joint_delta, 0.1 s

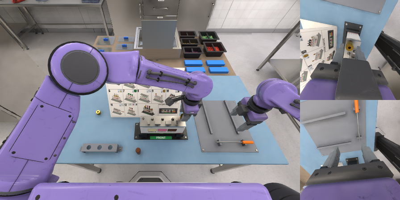R joints 120 98 58 127 -59 -110 -24, 371 -394 176, 0 0 -100, -100 0 0, 67. L joints 120 -17 59 78 -29 -73 8, 403 -157 178, 0 0 -100, -100 0 0, 38. Torso joints 814. Base. Head 0 55. Camera 123 -1 694, 57 0 -82, 0 -100 0

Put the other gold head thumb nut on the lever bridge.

R500498500501500500502500 L554564505560529487522508 B500500500 E500499
